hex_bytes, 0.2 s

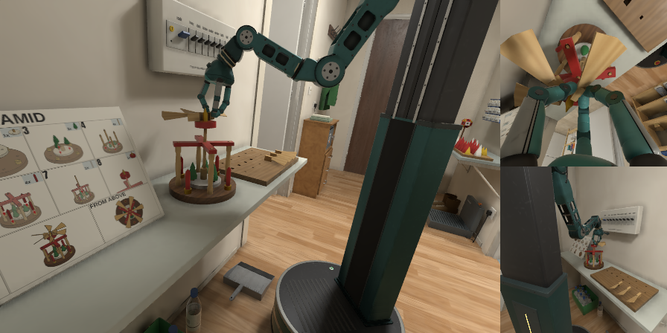R -107 99 794, -8 98 -21, 95 1 -33, 6, tips 0 -20 152, 5 3 152, -6 4 152. Base. Camera 1112, 3 32 95, 100 -9 0

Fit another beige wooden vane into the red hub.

7F18158018107FD877FFF800800800800800800800800800800800800
